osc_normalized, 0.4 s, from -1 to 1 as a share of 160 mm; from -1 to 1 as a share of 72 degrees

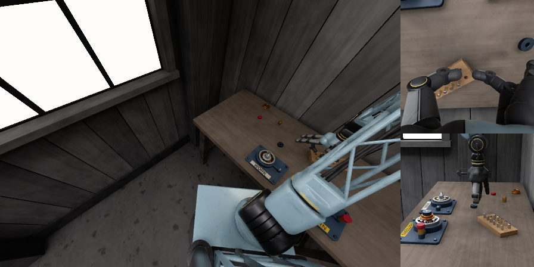R 449 -471 956, -1 0 -100, 79 62 0, 20, tips 0 -23 157, 30 124 157, 0 20 160, -30 124 157. Base. Camera 13 209 1689, 58 5 -81, 9 -100 0

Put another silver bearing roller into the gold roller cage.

[-0.016, -0.407, -0.152, 0.000, 0.001, -0.144, 0.74, 0.000, 0.000, 0.000, 0.000, 0.000, 0.000, 0.000, 0.000, 0.000, 0.000, 0.000, 0.000, 0.000, 0.000, 0.000]
